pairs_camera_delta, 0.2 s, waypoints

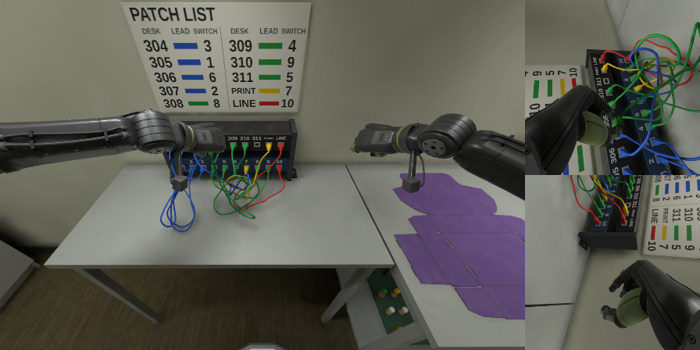R 309 -69 587, 33 11 94, -89 -30 34, 15, tips 15 26 124, 15 68 125, 6 44 74, -10 40 66, -21 39 59. L -154 -67 581, -27 12 95, -92 25 -29, 2, tips 15 -35 125, 16 -59 126, 6 -45 63, -10 -43 56, -22 -42 51. Base. Head 0 42. Camera 1349, 0 -75 -67

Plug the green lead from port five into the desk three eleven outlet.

R: position x=+0 y=+0 z=+0 grip=-1 thumb thumb_x=+0 thumb_y=+0 thumb_z=+0 index index_x=-1 index_y=+0 index_z=+0 middle middle_x=+0 middle_y=+0 middle_z=-1 ring ring_x=+0 ring_y=+0 ring_z=+0 little little_x=+0 little_y=+0 little_z=+0 | L: position x=+50 y=-2 z=+3 rotation rx=-0.1 ry=+5.9 rz=+4.6 grip=-2 thumb thumb_x=+1 thumb_y=-11 thumb_z=-3 index index_x=+1 index_y=+10 index_z=-4 middle middle_x=+0 middle_y=+0 middle_z=+0 ring ring_x=+0 ring_y=+0 ring_z=+0 little little_x=+0 little_y=+0 little_z=+0
